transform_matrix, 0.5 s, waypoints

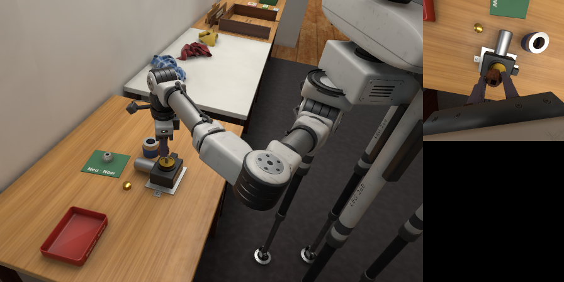R 669 -46 142, 0 0 -100, 7 -100 0, 34. Base. Camera 661 617 718, -16 -76 -63, -99 12 10
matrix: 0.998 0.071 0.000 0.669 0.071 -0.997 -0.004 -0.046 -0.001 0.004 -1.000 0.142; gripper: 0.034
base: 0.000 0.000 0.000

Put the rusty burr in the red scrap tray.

matrix: 0.997 -0.076 0.004 0.799 -0.076 -0.997 -0.003 0.086 0.004 0.002 -1.000 0.139; gripper: 0.024
